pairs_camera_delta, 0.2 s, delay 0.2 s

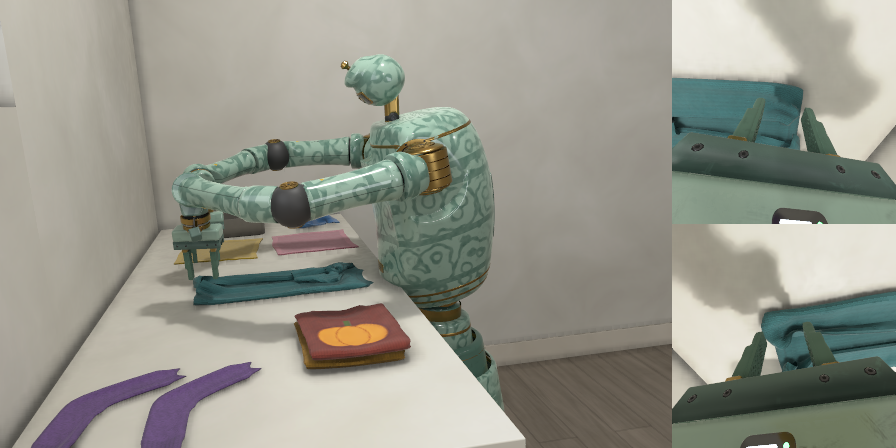R -353 90 1567, 8 99 10, 97 -10 20, 49. L -322 121 1397, 5 94 33, -100 4 4, 49. Base. Camera 1282, -6 -97 -22

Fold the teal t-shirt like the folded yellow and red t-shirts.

R: position x=-8 y=+17 z=-8 rotation rx=-1.3 ry=+4.3 rz=+0.4 | L: position x=-18 y=+12 z=+16 rotation rx=+0.9 ry=-9.3 rz=-2.4 | base forward=+0 left=+0 turn_left=+0.0
